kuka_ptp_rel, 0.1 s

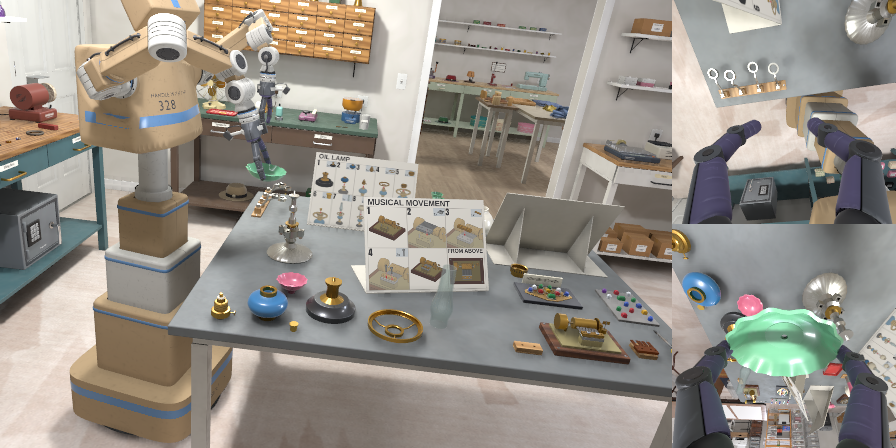R joints 122 18 -120 100 -57 7 69, 479 -152 340, 34 9 -94, -23 97 1, 113, tips 0 -64 147, 0 65 147. L joints 143 42 -121 130 -72 32 -93, 300 288 392, 0 1 -100, 9 -100 -1, 52, tips 0 35 145, 0 -34 146. Torso joints 588. Base. Camera 1020 -1553 766, -20 91 -36, 96 25 10

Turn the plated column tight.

R: PTP_REL {A1 -1.56, A2 -2.65, A3 -0.24, A4 -3.17, A5 2.28, A6 0.37, A7 -3.99}
R: GRIP(97.9)
L: PTP_REL {A1 -0.12, A2 0.04, A3 -0.04, A4 0.09, A5 0.07, A6 -0.17, A7 0.07}
L: GRIP(51.3)
SET_torso({t1 0.9})
